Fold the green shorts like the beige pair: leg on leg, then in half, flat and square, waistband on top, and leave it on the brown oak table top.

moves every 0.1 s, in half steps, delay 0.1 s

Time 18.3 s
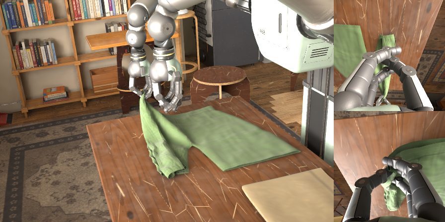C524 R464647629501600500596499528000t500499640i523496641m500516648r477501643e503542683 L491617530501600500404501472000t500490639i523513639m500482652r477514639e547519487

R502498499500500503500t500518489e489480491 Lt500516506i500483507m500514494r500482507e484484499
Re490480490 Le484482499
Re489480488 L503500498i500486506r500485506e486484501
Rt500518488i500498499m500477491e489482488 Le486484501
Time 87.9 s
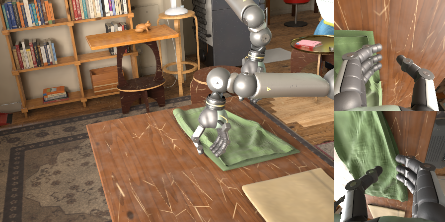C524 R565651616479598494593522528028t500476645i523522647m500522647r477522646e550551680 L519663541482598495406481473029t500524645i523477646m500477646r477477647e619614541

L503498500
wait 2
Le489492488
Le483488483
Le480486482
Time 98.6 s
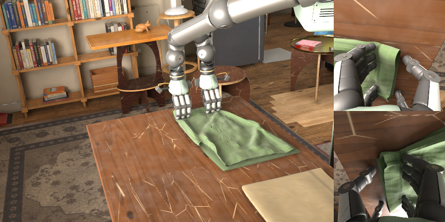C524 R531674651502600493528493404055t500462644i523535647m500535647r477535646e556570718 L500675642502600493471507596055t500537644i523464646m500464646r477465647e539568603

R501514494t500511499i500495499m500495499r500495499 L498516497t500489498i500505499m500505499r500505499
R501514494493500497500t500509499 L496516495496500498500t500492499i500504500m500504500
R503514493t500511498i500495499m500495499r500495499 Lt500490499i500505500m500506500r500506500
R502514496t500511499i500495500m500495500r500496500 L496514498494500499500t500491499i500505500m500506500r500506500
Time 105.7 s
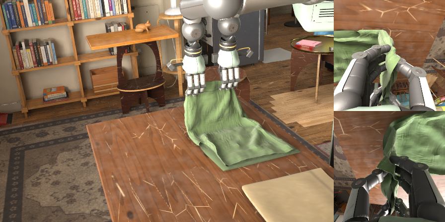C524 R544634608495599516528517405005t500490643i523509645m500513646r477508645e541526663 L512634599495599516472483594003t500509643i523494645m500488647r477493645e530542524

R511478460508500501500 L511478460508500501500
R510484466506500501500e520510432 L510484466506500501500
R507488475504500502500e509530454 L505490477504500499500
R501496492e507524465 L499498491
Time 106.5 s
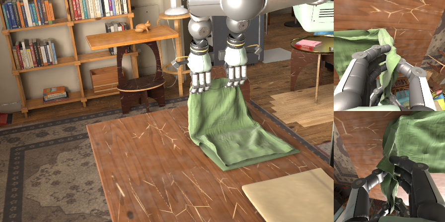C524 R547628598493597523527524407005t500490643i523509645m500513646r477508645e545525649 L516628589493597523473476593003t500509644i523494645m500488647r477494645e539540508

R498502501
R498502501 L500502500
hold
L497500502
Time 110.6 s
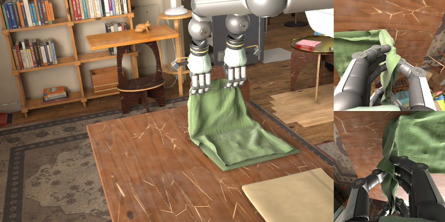C524 R546628597493597523528524407005t500490643i523509645m500513646r477508645e530522639 L515628588493597523472476593003t500509644i523494645m500488647r477494645e558541510

R499498516500502500500 L498498518 B499504506
R500498510 L501498512 B499503504
R504498505 L501496504
L503496500500502500500
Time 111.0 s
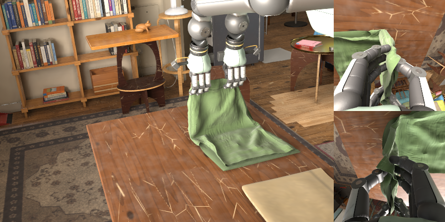C524 R546628597493597523529524407005t500490643i523509645m500513646r477508645e530522639 L515628588493597523471476593003t500509644i523494645m500488647r477494645e560541512

hold
hold
hold
R503498498 L503498498
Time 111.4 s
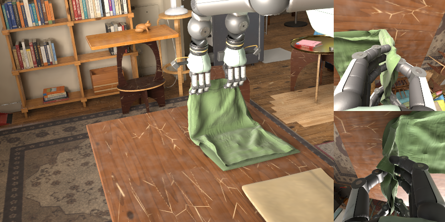C524 R546628598493597523529524407005t500490643i523509645m500513646r477508645e531522639 L515628588493597523472476593003t500509644i523494645m500488647r477494645e560540512

hold
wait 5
R506506488501500502500e499494474 L506506488503500500500
R510516476504500502500e496488446 L511516477504500502500
R513522466506500501500e497488428 L513522466504500502500
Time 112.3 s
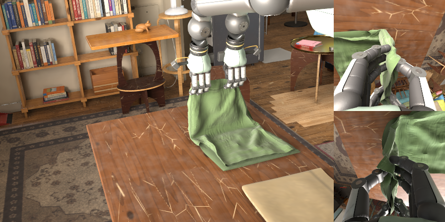C524 R547629597493597523529524407005t500490643i523509645m500513646r477508645e530521637 L515629588493597523472476593003t500509644i523494645m500488647r477494645e560541511

R513526463506500501500e500492424 L514526461506500501500
R514530461507500503500e498508425 L514530461507500503500
R516532461507500503500e499524430 L516532461507500503500
R517534458507500503500e502532427 L515534459508500501500
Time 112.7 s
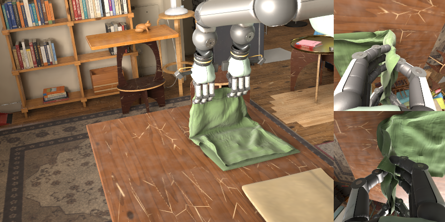C524 R549635589492596528528529409005t500490643i523509645m500513646r477508645e530520621 L518635580492596527472472592003t500509644i523494645m500488647r477494645e561545500

R517536456507500503500e507532424 L515534455508500501500
R518538453507500503500e515520415 L517536451507500503500
R518538450507500503500e521518413 L518538450507500503500
R518538450507500503500e525530418 L519540452510500503500
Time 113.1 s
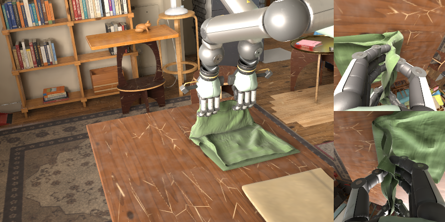C524 R552643580491594533528534410005t500490643i523509645m500513646r477508645e532526603 L520643571490594532473466590003t500509644i523494645m500488647r477494645e565551488

R518540453507500503500 L518540453510500503500
R518540453508500504500 L517540451508500501500
R518540453508500504500 L518540453508500501500
R519538454507500503500 L516538454507500503500
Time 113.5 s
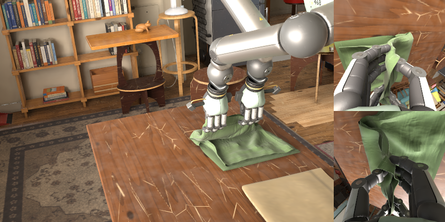C524 R555652569489592539527540413005t500490643i523509645m500513646r477508645e538534586 L524652560489592538473460588003t500509644i523494645m500488647r477494645e571558475

R516536457507500503500 L516536457507500503500
R515536459507500503500 L515536459507500503500
R515534462504500502500e532546459 L514534461507500503500
R514530465504500502500 L513532463507500503500
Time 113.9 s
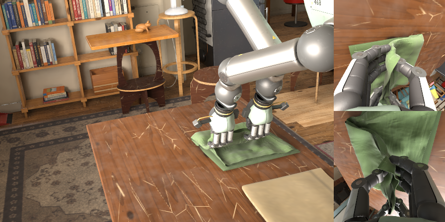C524 R558660560487589544526546415005t500490643i523509645m500513646r477508645e545544574 L527660550487589543474455585003t500509644i523494645m500488647r477494645e577563466

R513528466504500502500 L511526467507500503500
R511524470504500502500e530548476 L510522473
R509520479504500502500e520558493 L510520476503500500500
R506510491e510538500 L505510489
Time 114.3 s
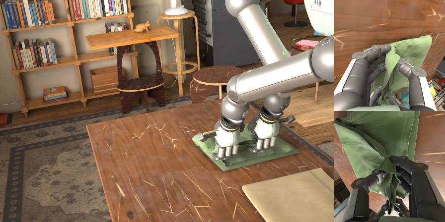C524 R561667552486587547525549417005t500490643i523509645m500513646r477508645e552554567 L530667543486587547475451583003t500509644i523494645m500488647r477494645e583566460

hold
hold
hold
hold
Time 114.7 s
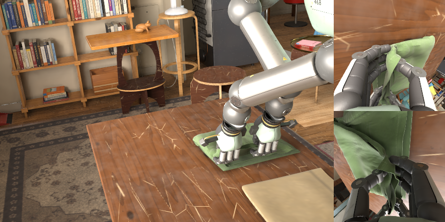C524 R561668550486587548525550417005t500490643i523509645m500513646r477508645e554558567 L530668541486587548475450583003t500509644i523494645m500488647r477494645e584567459

hold
R502498503
R505496504 L504494502
hold
hold
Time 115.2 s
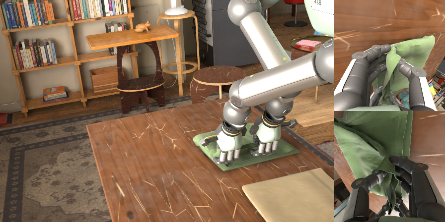C524 R561668550486587548525550417005t500490643i523509645m500513646r477508645e553558567 L530668541486587548475450583003t500509644i523494645m500488647r477494645e584567459

hold
R501498502
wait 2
R503498500
R502498499497500500500 L502498499497500500500t500495498i500500501m500506498r500501500
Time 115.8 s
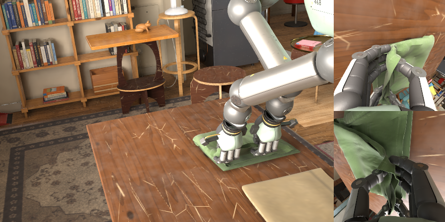C524 R561668550486587548525550417005t500490643i523509645m500513646r477508645e553558567 L530668541486587548475450583003t500509644i523494645m500488647r477494645e584567459

R503498498496500498500t500504499i500499500m500495499r500500501 L503498498t500502500i500496501m500502499r500496501
R503498498496500498500t500499501i500503501m500499500r500503501 L503498498497500500500t500504501i500495501m500501499r500495501
R503498498496500501500t500493501i500507501m500503500r500507501 L502498496494498499500t500508501i500492501m500497500r500491501
R502498499496500501500t500496501i500504501m500501500r500505501 Lt500505501i500497501m500499500r500496501
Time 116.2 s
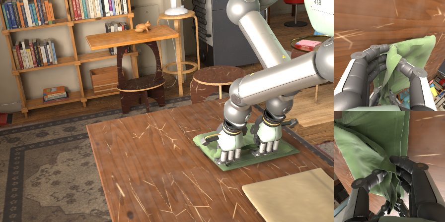C524 R562668549486588546526548416007t500488644i523510646m500513647r477510646e553558568 L531668540486588546475452584006t500512644i523490646m500488647r477490646e584566459

R502498499496500498500t500492501i500506501m500504500r500506501 L503498498496500498500t500507501i500495500m500496500r500495500
R502498499496500498500t500496500i500502500m500501499r500502500 Lt500502500i500498500m500498500r500499500
R503498498t500495500i500505500m500504500r500504500 L503498498494500499500t500504500i500495500m500495500r500496500
R503498498497500500500t500499500i500501500m500501500r500501500 L503498498t500501500i500498500m500499500r500498500
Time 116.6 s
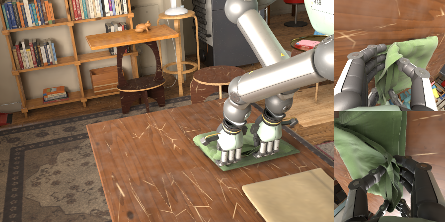C524 R562668548487589543526545415017t500482645i523516647m500516647r477516647e551557569 L531668539487589544474455585015t500518645i523485646m500484647r477485647e583565459

R503498498494500499500t500497500i500504500m500504500r500504500 L503498498497500500500t500504500i500495500m500496500r500495500
R503498498t500498500i500502500m500502500r500502500 L503498498496500498500t500501500i500498500m500499500r500499500
R503498498497500500500t500495500i500505500m500505500r500505500 L503498498t500504500i500496500m500496500r500496500
R503498498496500498500t500499500i500501500m500501500r500502500 L502498499497500500500t500502500i500499500m500499500r500499500
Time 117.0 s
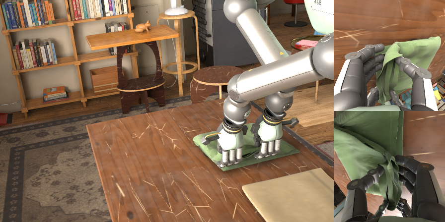C524 R562668547487590541526543414023t500479645i523519647m500520647r477519647e551557569 L531668538488590541473457587021t500520645i523481647m500481647r477481647e583565460

R502498499494500499500t500496500i500504500m500504500r500504500 L503498498494500499500t500505500i500496500m500496500r500496500
R502498499t500498500i500501500m500501500r500501500 L503498498t500501500i500499500m500499500r500499500
R503500498497500500500t500495500i500505500m500504500r500504500 L503498498496500498500t500504500i500496500m500496500r500496500
R503500498496500498500t500499500i500501500m500501500r500501500 L503498498496500498500t500501500i500499500m500499500r500499500
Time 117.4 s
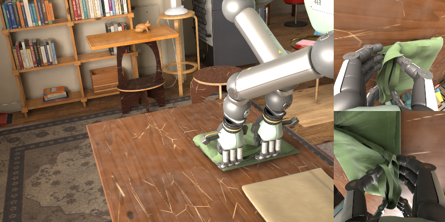C524 R563668546488592538527540412029t500476645i523522647m500523647r477522647e550556570 L532668537488592538473460588027t500523645i523478647m500479647r477478647e582564460

R503498498496500498500t500496500i500504500m500504500r500504500 L502498499496500501500t500505500i500496500m500496500r500496500
R502498499494500499500t500499500i500501500m500501500r500501500 L502498499496500501500t500501500i500499500m500499500r500499500
R502498499t500495500i500504500m500504500r500504500 L503498498496500498500t500504500i500496500m500496500r500496500
R502498499497500500500t500493500i500507500m500507500r500507500 L503498498496500498500t500507500i500494500m500493500r500494500
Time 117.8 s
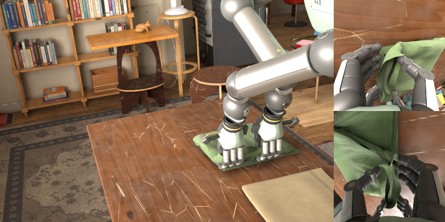C524 R563668545489593535527537411035t500473645i523526647m500525647r477525647e549556572 L532668536489593536473463589032t500526645i523476647m500476647r477475647e581563461

Rt500490500i500510500m500510500r500510500 Lt500510500i500490500m500490500r500491500
Rt500490500i500510500m500510500r500510500 Lt500512500i500489500m500489500r500489500
hold
R501498502
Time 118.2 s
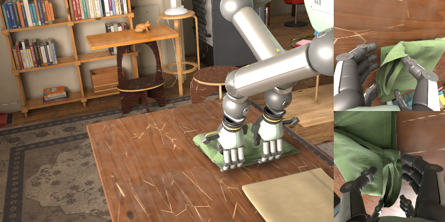C524 R563668545489593535527536411054t500464645i523536647m500536647r477535647e548556572 L532668535490593534473464589053t500536645i523465647m500465647r477466647e581563461

hold
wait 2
L502500503
hold
hold
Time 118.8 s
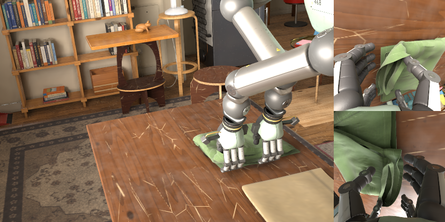C524 R563668545489593535527536411059t500461645i523538647m500538647r477538647e548556572 L532668536490593535473464589059t500539645i523463647m500463647r477462647e581563461

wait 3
R503502500494500499500t500502500i500498500m500498500r500498500 L501498502497500500500t500498500i500501500m500501500r500502500
R502506499492500499500t500503500 L502500499492500499500t500496500i500502500m500502500
R502508499490500497500t500501500 L502504496490500497500t500499500
R504508495490500497500t500504500i500496500m500496500r500496500 L504506495490500497500t500496500i500504500m500505500r500504500
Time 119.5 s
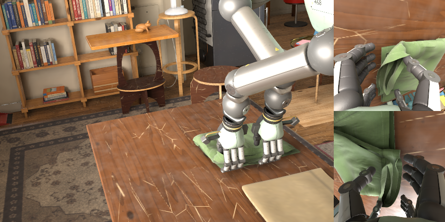C524 R563669544490594532527533410057t500462645i523537647m500537647r477537647e547556573 L532668535490594532472466590057t500538645i523463647m500463647r477463647e580562462

R504508492490500497500t500503500i500498500m500498500r500498500 L504506492490500497500i500502500m500502500r500502500
R505506489490500497500t500507499i500497499m500497499r500496499 L506506488490500497500t500493499i500503499m500503499r500504499
R506504488492500499500t500502500i500497500m500497500 L506504488490500497500t500498500i500503500m500503500r500503500
R506500488492500499500t500504500i500495500m500495500r500495500 L505500486490500497500t500496500i500505500m500505500r500505500
